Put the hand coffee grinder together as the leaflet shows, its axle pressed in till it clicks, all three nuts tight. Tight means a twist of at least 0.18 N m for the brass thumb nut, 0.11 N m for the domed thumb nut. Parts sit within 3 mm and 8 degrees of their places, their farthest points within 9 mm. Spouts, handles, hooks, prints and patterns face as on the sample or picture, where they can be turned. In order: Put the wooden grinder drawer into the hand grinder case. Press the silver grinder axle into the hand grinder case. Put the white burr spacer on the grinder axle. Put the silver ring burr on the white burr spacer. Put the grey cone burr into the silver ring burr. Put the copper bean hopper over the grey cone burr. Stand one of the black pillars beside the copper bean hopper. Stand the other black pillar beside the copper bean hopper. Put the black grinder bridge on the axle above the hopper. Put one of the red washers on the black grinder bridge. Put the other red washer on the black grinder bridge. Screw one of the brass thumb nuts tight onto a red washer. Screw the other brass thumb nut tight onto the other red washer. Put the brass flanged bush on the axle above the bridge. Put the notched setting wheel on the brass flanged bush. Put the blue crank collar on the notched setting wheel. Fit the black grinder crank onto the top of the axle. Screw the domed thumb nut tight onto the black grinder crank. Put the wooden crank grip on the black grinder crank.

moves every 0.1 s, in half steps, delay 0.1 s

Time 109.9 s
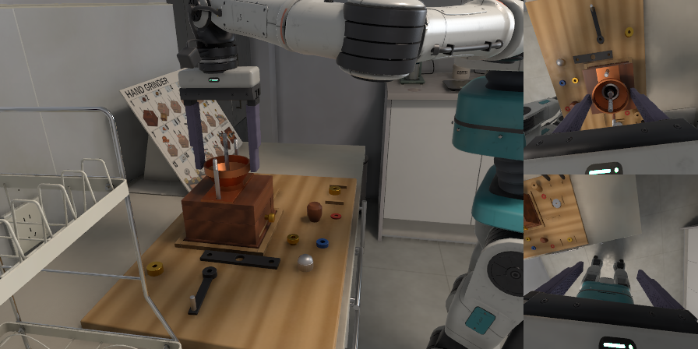C523 R576522500500600500559500581128e622466558 L481569422500600500403500526093e532511368

L501448502
L500430500
L498426501
L500438507498500501460
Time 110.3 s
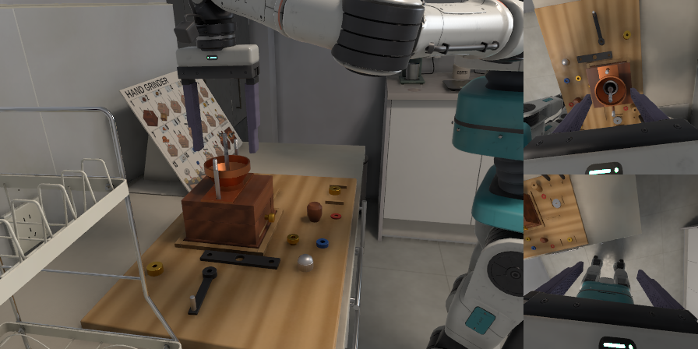C523 R576522500500600500559500581128e622466558 L481560422500600500403500526093e531509369

L497464525498500501460
L495488545500500500460
L492514566
L490534582500498500460
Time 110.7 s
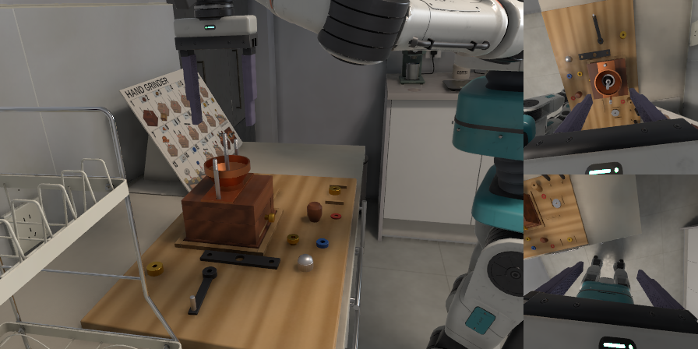C523 R576522500500600500559500581128e622466558 L481549427500600500403500526078e528506374

L489546592500496500477e471500559
L488550595e472500565
L488550595e474504568
L488550595
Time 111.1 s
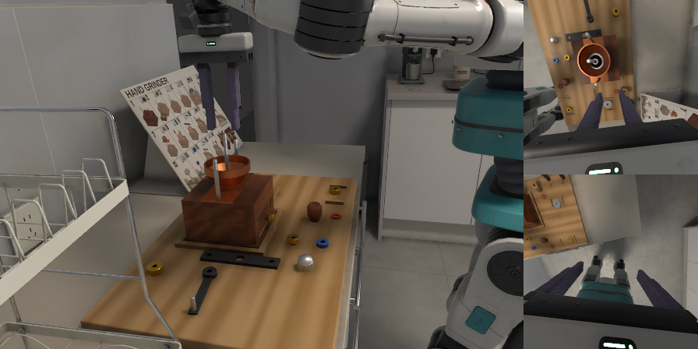C523 R576522500500600500559500581128e622466558 L478558447501600499403501524033e521506388

L489548596501498502500
L489550596
L488550595501498502500
L487548593501498502500
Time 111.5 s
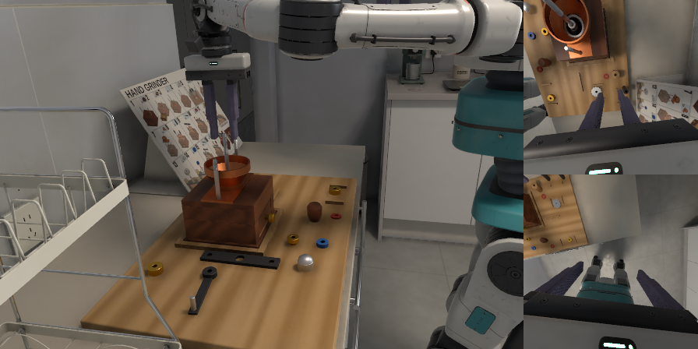C523 R576522500500600500559500581128e622466558 L476569468501600499403501523033e516509406

L489544587
L491540576501498502500
L493530554
L496522531
